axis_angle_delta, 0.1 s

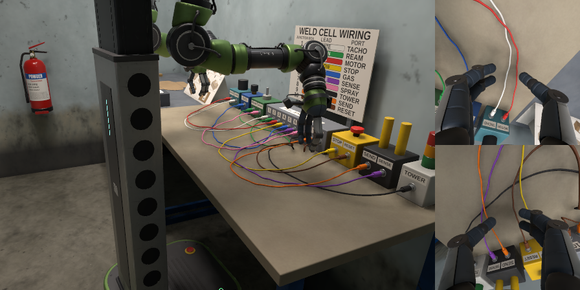R 285 -357 110, 0 1 -100, 43 90 1, 38, tips 0 -28 146, 12 27 147, -12 27 147. L 318 368 112, 0 0 -100, -25 97 0, 39, tips 0 29 145, 12 -27 146, -12 -27 147. Base. Camera -392 -954 436, 49 79 -37, 85 -52 2

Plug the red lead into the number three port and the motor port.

right position: -2.0 -3.9 0.3; rotation: -0.37 0.01 -0.93 2.7; gripper: 3.9; thumb: 0.0 0.0 0.0; index: 0.0 0.0 0.0; middle: 0.0 0.0 0.0
left position: -1.4 -0.4 0.2; rotation: -0.02 0.05 1.00 1.5; gripper: 3.9; thumb: 0.0 0.0 0.0; index: 0.0 0.0 0.0; middle: 0.0 0.0 0.0
base: 0.0 0.0 0.0
